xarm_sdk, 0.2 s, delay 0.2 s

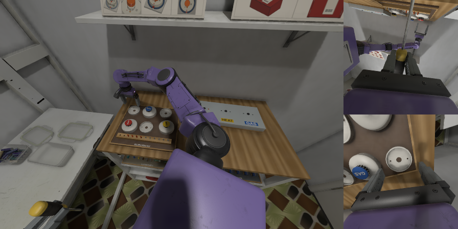R 615 -466 83, 0 0 -100, 97 25 0, 94. L 397 81 193, 0 -100 -6, 100 0 0, 29. Base. Head -62 49. Camera 86 -69 646, 30 -58 -76, -89 -46 0
right.set_servo_cartesian([614.8, -466.1, 82.6, -179.9, 0.1, 104.5])
right.set_gripper_position(848)
left.set_servo_cartesian([396.8, 80.7, 193.4, -176.5, 86.7, 93.8])
left.set_gripper_position(260)
base.move(0.0, 0.0, 0.0)
head.move(-62.5, 49.1)

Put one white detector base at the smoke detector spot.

right.set_servo_cartesian([608.2, -461.3, 51.9, -179.9, 0.0, 104.5])
right.set_gripper_position(850)
left.set_servo_cartesian([396.6, 80.6, 193.6, -176.7, 86.7, 93.6])
left.set_gripper_position(0)
